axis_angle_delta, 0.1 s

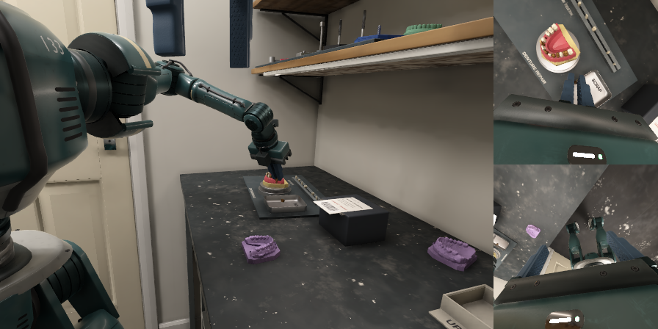R 350 46 374, 0 0 -100, 0 -100 0, 110. L 251 612 91, 13 49 -86, 97 -25 0, 8. Base. Camera 482 -192 340, -37 90 -25, 92 38 1

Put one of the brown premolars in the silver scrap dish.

right position: 0.0 0.0 0.0
left position: 1.9 -3.5 -2.2; rotation: -0.44 0.09 0.89 9.5; gripper: 0.6
base: 0.0 0.0 0.0
